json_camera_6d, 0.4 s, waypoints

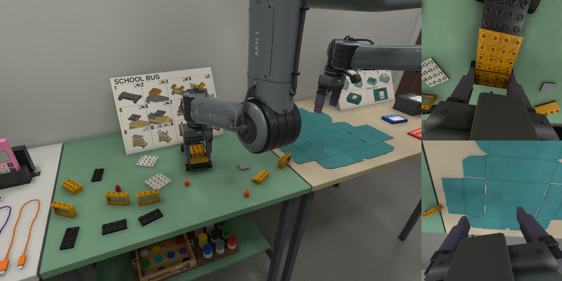R 445 -133 963, 0 86 51, 80 -31 51, 94. L -44 55 874, 0 86 51, 97 -12 19, 62. Base. Camera 1332, 0 -86 -51
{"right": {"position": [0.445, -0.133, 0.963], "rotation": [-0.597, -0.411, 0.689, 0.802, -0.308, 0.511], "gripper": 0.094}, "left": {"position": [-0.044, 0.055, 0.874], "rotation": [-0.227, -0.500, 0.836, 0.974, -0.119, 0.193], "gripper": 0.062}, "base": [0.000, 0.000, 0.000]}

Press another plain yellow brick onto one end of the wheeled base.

{"right": {"position": [0.446, -0.133, 0.964], "rotation": [-0.597, -0.411, 0.689, 0.802, -0.308, 0.511], "gripper": 0.094}, "left": {"position": [-0.044, 0.054, 0.873], "rotation": [-0.225, -0.503, 0.834, 0.974, -0.116, 0.192], "gripper": 0.052}, "base": [0.000, 0.000, 0.000]}
